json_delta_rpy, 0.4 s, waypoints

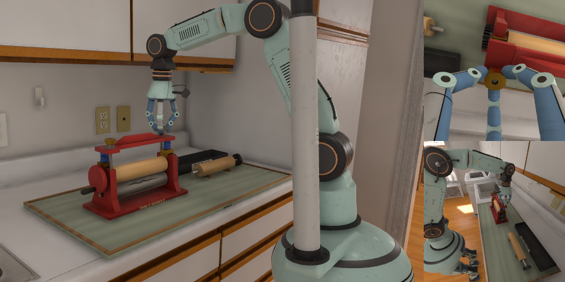R 490 95 222, -1 1 -100, 29 96 0, 22, tips 0 -19 147, 17 10 147, -17 9 147. Base. Camera -379 868 426, 63 -75 -21, -76 -65 4

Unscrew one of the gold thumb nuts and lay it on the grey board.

{"arm": {"position": {"x": -1.2, "y": 0.3, "z": 1.0}, "rotation": {"roll": -0.1, "pitch": 0.0, "yaw": 51.6}, "grip": 0.06, "thumb": {"thumb_x": 0.0, "thumb_y": 14.7, "thumb_z": -6.9}, "index": {"index_x": -17.2, "index_y": -12.8, "index_z": -10.5}, "middle": {"middle_x": 19.3, "middle_y": -8.3, "middle_z": -10.0}}}
